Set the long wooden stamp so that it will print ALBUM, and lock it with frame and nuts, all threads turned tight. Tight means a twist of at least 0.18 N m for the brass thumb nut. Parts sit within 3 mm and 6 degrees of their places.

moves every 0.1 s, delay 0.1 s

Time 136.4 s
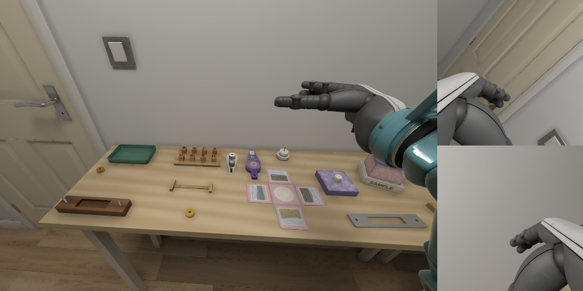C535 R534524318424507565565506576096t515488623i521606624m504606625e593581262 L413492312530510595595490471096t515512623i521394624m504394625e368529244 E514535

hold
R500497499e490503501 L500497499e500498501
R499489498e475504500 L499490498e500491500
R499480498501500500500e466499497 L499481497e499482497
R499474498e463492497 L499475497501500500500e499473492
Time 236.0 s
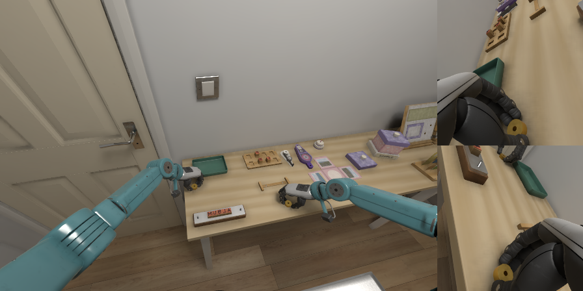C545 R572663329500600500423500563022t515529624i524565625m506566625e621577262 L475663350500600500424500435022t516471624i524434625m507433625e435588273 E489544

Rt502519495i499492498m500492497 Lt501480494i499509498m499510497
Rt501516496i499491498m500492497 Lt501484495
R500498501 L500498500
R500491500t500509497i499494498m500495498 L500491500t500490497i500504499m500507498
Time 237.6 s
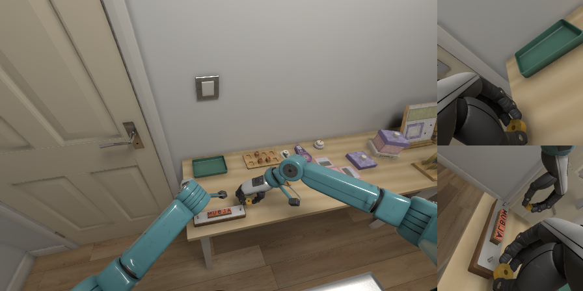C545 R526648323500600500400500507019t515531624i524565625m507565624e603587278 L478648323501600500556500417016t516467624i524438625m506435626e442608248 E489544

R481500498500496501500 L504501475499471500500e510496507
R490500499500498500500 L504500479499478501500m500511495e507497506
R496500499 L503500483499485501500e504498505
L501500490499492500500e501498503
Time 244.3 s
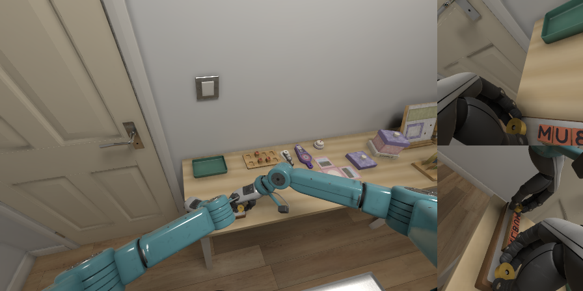C545 R523656320500600499400500507018t516532623i524564624m506565624e602584282 L482655313500600500580501440019t514470625i524436626m506435626e441602258 E489544

R499499500500529500500t501515496i499494499m500492498 L499500500500528500500t503482494m500508497e470497502
R499500499500536500500t501515495m500491497e506516476 L499500500500535500500t502483494i498510497m500508497
R499500499500540500500i499493498 L499500499500538500500t501483494i498511496
R499500500500542500500t501516495i499493498m499490497 L500500499500540500500t500483494
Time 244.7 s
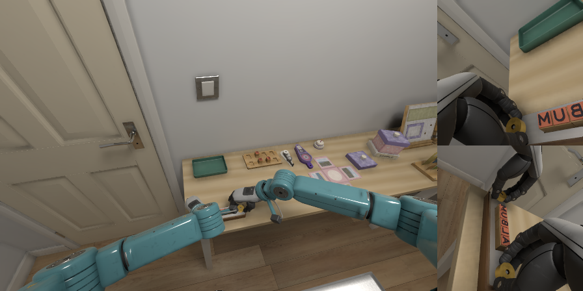C545 R522655320500600499413501549017t515532623i524563625m507565625e604590273 L482655313499600500548501412017t516468624i524438626m506436625e426599259 E489544

R499500500501543500500 L500500499500540499500e461483504
R499500500501543500500 L499500500500540499500
R500500501500543500500 L499500500499540500500
R500500501500538499500 L499499500499536500500
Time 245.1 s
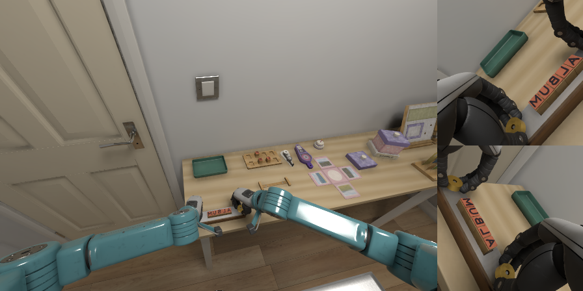C545 R522656320499600500458500591017t515532624i524563624m506565625e594603260 L482656313500600501490501400016t516468624i524438625m506436625e411592261 E489544

R500500500500531499500 L499499500500529499500e481480508
R500500500500520499500 L499499501500519499500
R500500500501509500500 L499500501500508500500
hold
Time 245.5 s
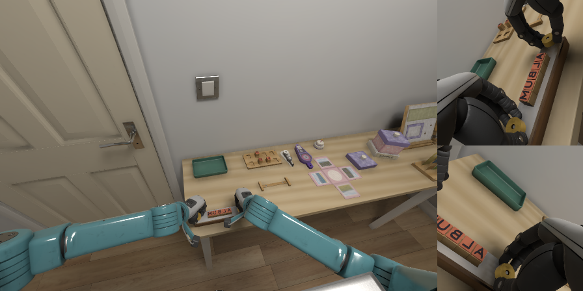C545 R522655320499600500496500600017t515532624i524563624m506565625e585608256 L482656313500600500454500411016t516468624i524438625m506436625e406586263 E489544

Lt499486495i498509497m500506497
Li498510497
R501499500500504499500 L500499500500503500500t499483494i498511497m500508497
R501499500500510500500 L500498500500510500500
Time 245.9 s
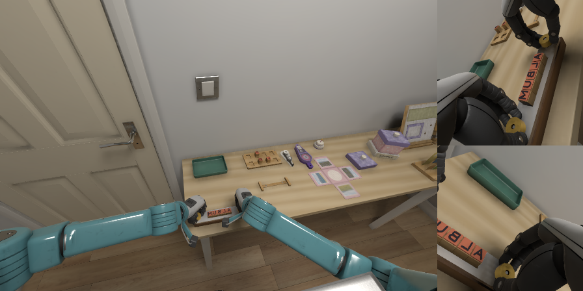C545 R522656320499600500497500600017t515532624i524563624m506565625e584609255 L482656313500600500454500411017t516468624i524437625m506436624e406586264 E489544

R500500500499521500500 L499499500500522500500
R500500500499534500500 L499500500499535500500
R499499500500538500500e457510495 L498500500499538500500e501455532
R499499500500533499500 L499499501500533500500
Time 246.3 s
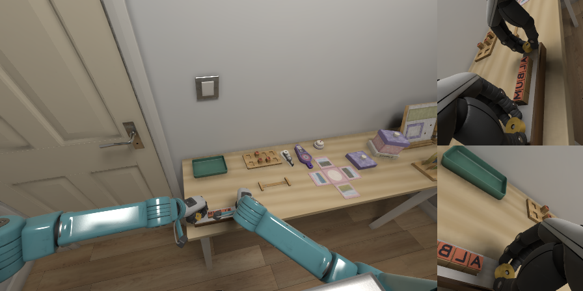C545 R522656320499600500534501594017t515532624i524563624m506565625e571613252 L482656313500600500424500435016t515468624i524438626m506436625e404573272 E489544

R500499501500521499500t501508497i499497499m500495498 L499498502500521500500t500492498i499505499m500504499
R500498500501506500500t501500500i500501500m500499500 L499498502500506500500t501500500i500499500m500501500
R500498500501490500500t500499500m500501500 L500498499500491500500t500501500m500499500
R500498499500476500500t500499500i500502500m500502500 L501498498500477500500t500501500i500499500m500498500
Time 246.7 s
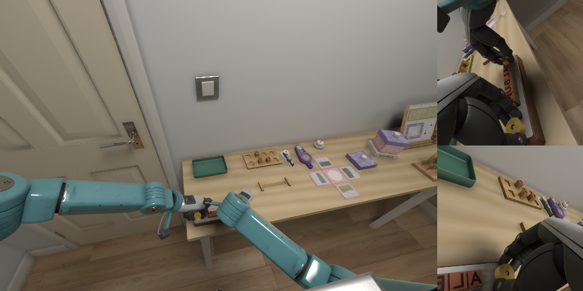C545 R522655320499600500555500584019t515530624i524563624m506565625e566613252 L482655313500600500412500453019t515470624i524436626m506435625e406568276 E489544

R501499499500464500500t500499500i500502500m500503500 L500499500500466501500t500501500i500498500m500498500e492543469
R501500499500455500500t500498500i500503500m500503500 L500499502500457501500t500502500i500497500m500497500
R501500500499451500500t500494500i500505500m500504500e555478517 L500499502501452500500t500506500i499492499m500495500
R500500499499450500500t500494500i500505501 L500500501501451500500t501507500i499494499m500497500e523536481
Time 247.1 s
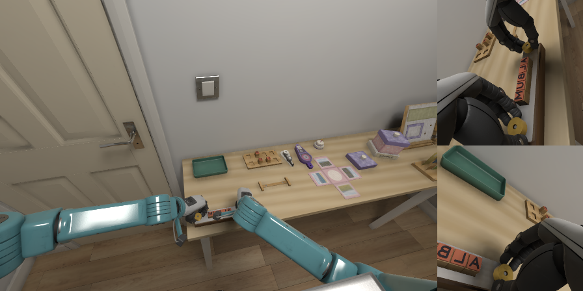C545 R522655320500600501511499599023t515529624i524566625m506568625e580610254 L482655313500600499440499420023t515471624i524434626m506433625e404582266 E489544

R501500499499449501500i500503501 L501500501501451500500t501504500
R501500500499449501500 L502500500501451500500i500499500e540527493
R501500500499450501500 L502501500500452501500i500501500
R501501500499452501500 L502501500500454501500m501500500
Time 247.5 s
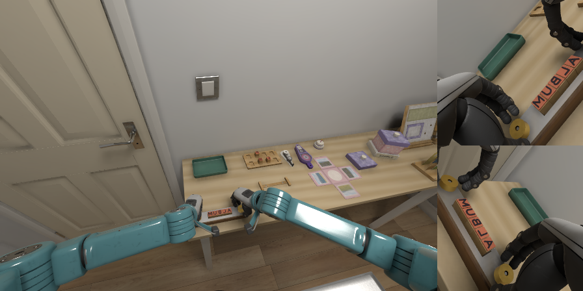C545 R522655320501600500433501574033t515523624i524570626m506571625e602593269 L482655313501600500518500402033t515477624i524428625m506430625e421598259 E489544

R502500501500456501500t500504500i500495500m501495500 L502501499500457501500t500496500i500504500m501505500e546512499
R502500502500459501500t500510500i500490500m501490500 L502501499500460501500t500490500i500509500m500510500
R501500502499465501500t500502500i500498500m500499500 L501501500500467500500t500494500i500506500m500505500
R500500502499477501500t500507499i500497499m500498499 L501501500500478500500t500496499i500501500m500501499
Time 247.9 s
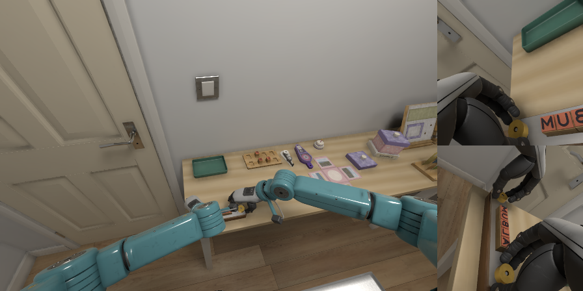C545 R523655320501600500402500520022t515528624i524565626m507565626e603583282 L482655313500600500572500431022t515472624i524434625m506436626e439602258 E489544

R499500500500490500500t501511496i499495497m499496497 Lt501491497i499501499m500502498
R499500500500503500500t502519494i499490497m499490496 L500501500500504501500t502484495i499505498m499506497
R499500499500516500500t501512497i499493498m500493498e505506489 L500500500500516500500m499507497
R499500499500531500500t501510498i499494499m500495499e506517474 L500500500500530500500i500508498m500509497e468496502
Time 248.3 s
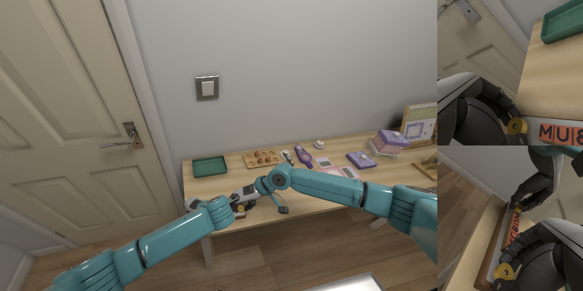C545 R523655320500600500401500512017t515531623i524564625m506564624e603584281 L482655313500600500577500437018t516469623i523435625m506436625e439602258 E489544

R499500499500542500500 L500500499500541500500t500491498i500506499m500507498
R499500499500547500500t502513496i499494498m500495498 L500500499500546500500
R499500500500550500500t503515496i499493498m500494498e485536459 L500500499500548499500t499491498i499505499e452484503
R499500500501551500500t504517495i499492498m500493497 L500500499499549499500m500506498
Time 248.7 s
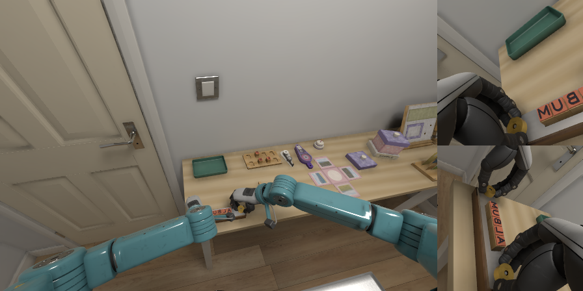C545 R522656320500600499425501566018t514531624i524563625m506564625e601596266 L482655313499600501527501404018t516469624i524436625m506436625e420597259 E489544

R499500500501551500500t504518494i498491498m500492497 L500500499499549500500
R499500501501551500500 L500500499500548500500e467470511
R499500501501551500500 L500500499500548499500
R499500501500551499500e442522483 L500501500499549499500t500489497
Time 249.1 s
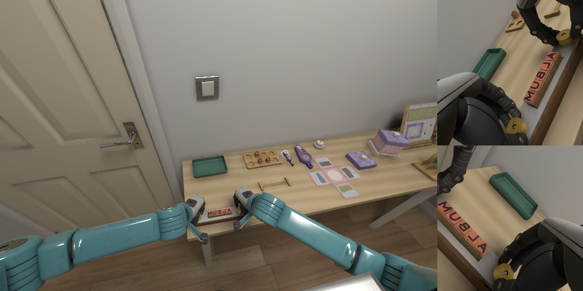C545 R522656320499600500491500600017t515531624i524563625m506564624e582610252 L482655313499600501456500410018t515469624i524436625m506436625e405585264 E489544

R499500500500548499500e447514495 L500500500499546499500t500487496i499506498m500507497
R499500500500539499500e461506506 L500500501499537499500t500485495m500508497
R499500500500527499500t502511497i499494498m500494498 L500500501500526499500t500491497i499504499m500505498e515457531
R499499500t500503500i500499500m500499500 L500499501500510500500t500498500i500501500m500501500
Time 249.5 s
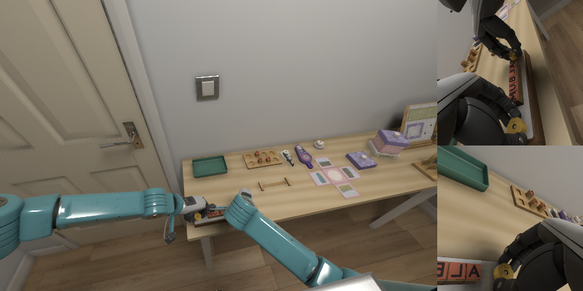C545 R522655320499600500551500586017t515531624i524563625m506564625e565613252 L482655313500600500413500451018t515469624i523436625m506436625e407566277 E489544

R499498500500496500500t500499500i500501500m500501500 L500498501500495500500t500501500i500499500m500499500
R500498500500480500500t500499500i500502500m500502500 L502499498499481500500t500501500i500498500m500498500
R500499499500467500500t500498500i500502500m500502500e539493505 L502499499500469500500t500502500i500497500m500498500
R500500499500457500500t500498500i500502500m500502500 L501499501501459501500t500502500i500497500m500497500
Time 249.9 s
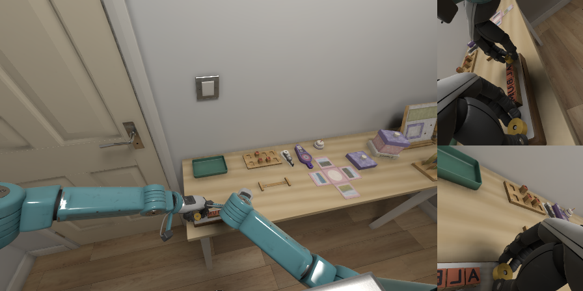C545 R522655320500600500545500589021t515530624i524565626m506565625e569613252 L482655313500600499416500445021t515471624i524435625m506435625e405571274 E489544

R501500500500452500500t500495500i500505500m500505500 L500499502501452500500t500505500i500496500m500495500e510544472
R501500500500450500500t500495500 L500500502501450500500m500496500
R501500500499450501500m500503500 L500500501501450500500i500497500
R501500500499450501500 L501499501501450500500t500502500e538528490
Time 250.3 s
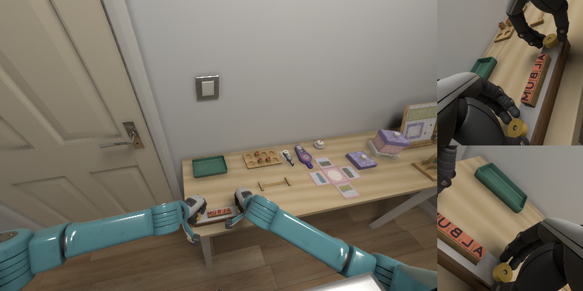C545 R522655320501600500470500595030t515525624i524570626m506571625e595602261 L482655313500600500476500403030t515476624i524431625m506429625e411592260 E489544

R501500500499450501500t500499500 L501500501501451501500
R501500500499452501500t500499500 L501500501500453501500
R502500501500454501500t500503500i500496500m500498500 L501501500500454500500t500498500i500501500m500503500e546514498
R502500502500458501500t500508500i500491500m500492500 L501501500501458501500t500492500i500507500m500508500
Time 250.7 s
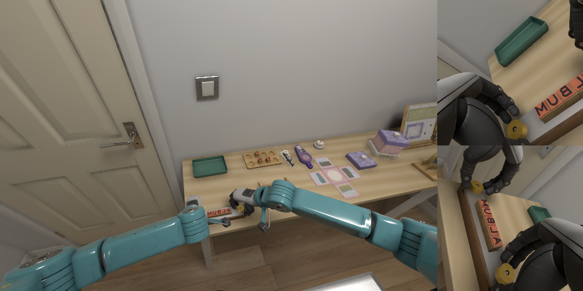C545 R522655320500600499419501558032t515524624i524570626m506571625e603591272 L482655313500600500537500407032t515477624i524429625m506429625e425599259 E489544

R501500503500463500500t500503500i500496500m500497500 L500501500500463501500t500489500i500511500m500511500
R500500502500473500500t501505499i499497499m500498499 L500500500500474500500m500505500
R500500501499485500500t501509497i499496498m500497498 L500500499500486500500t500502500i500504500m500500499e513497505
R499500500499499500500t502514496i499494498m500494498 L500501499500500501500t501496499i500500499m500503499
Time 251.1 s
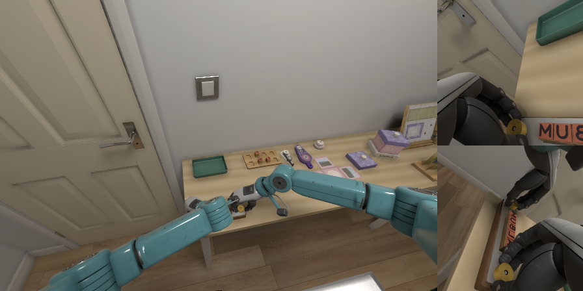C545 R523655320500600500400500507022t515529624i524565625m506567625e602583283 L482655313500600500580500440019t514471625i524437626m506436626e441601259 E489544

R499500500500512500500t501509498i499495499m500496499 L500501500500512501500t503489496i499504498m500508497
R499500499500526500500t501510498i499494499m500496499e508511481 L500500500500526500500t503485496i499505498
R499500499500536500500m500495499 L500500500500536499500
R499500499500537500500t502513496i499493498m500494498 L500500499500536500500t500487496i499506498m500507497e461492502
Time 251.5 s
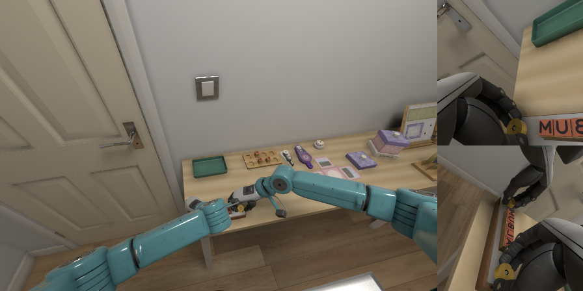C545 R523655320500600499405501531019t514531623i524564625m506565624e604586277 L482655313500600500563500422018t516470624i524437625m506437625e431600259 E489544

R500500500501532500500t502514496i499493498m499493498 L500500499500531500500
R500500501501519501500t503516495i499493498m499492497 L500500500500519500500
R500500501501507500500t503517495i499491498m499491497 L500499500500507499500t499486496i499507498m499508497
R500500501500502500500
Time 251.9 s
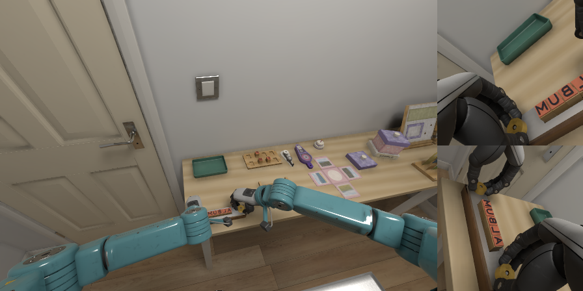C545 R523655320499600500423500564017t515532623i524563625m506565625e603592271 L482655313500600501530501405017t517470624i524437625m507437625e423598260 E489544

Ri499491497m500490497 L500500500
L500500500500500500500
R500500499500504500500 L500500500500505500500
R500500499500511500500 L500500500500511500500
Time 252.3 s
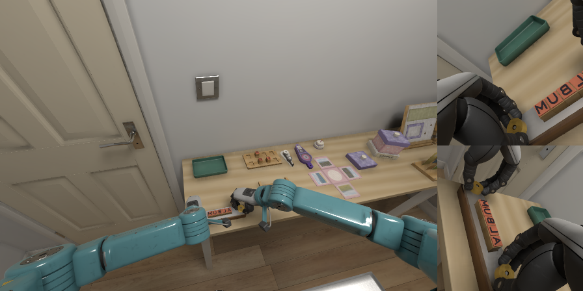C545 R522655320499600500424500565017t515532624i524562625m506564625e603592270 L482655313500600500529500404017t516469624i524438625m506437625e422597260 E489544

R500501499500522500500 L499500499500520500500t498485495
R500501499500532500500 L499500499500530500500i498507498e473484505
R499500499500538499500 L499500500500537500500t498484495m500509497
R499500500500541499500 L498500500500539500500t499483495i498508498
